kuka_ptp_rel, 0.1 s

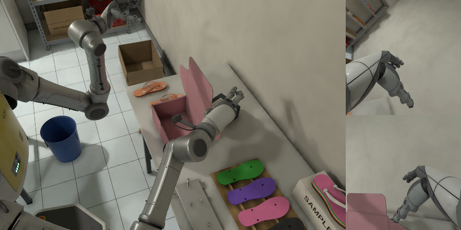R joints 55 32 -46 94 18 -24 83, 782 41 347, 32 82 -48, 81 3 59, 104, tips 9 -10 133, 26 112 135, 6 113 135, -10 44 71. L joints 37 16 14 138 -23 -88 93, 572 435 494, 100 -7 -2, -7 -99 -11, 104, tips 9 10 133, 25 -112 135, 7 -113 135, -11 -113 131. Torso joints 721. Base. Camera 489 -622 1063, 13 66 -74, 98 -20 0

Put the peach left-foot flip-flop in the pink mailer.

R: PTP_REL {A1 0.92, A2 0.60, A3 -1.45, A4 -0.44, A5 5.00, A6 -2.86, A7 3.36}
L: PTP_REL {A1 -0.17, A2 -0.08, A3 0.00, A4 0.03, A5 -0.03, A6 0.15, A7 0.03}
SET_torso({t1 1.0})
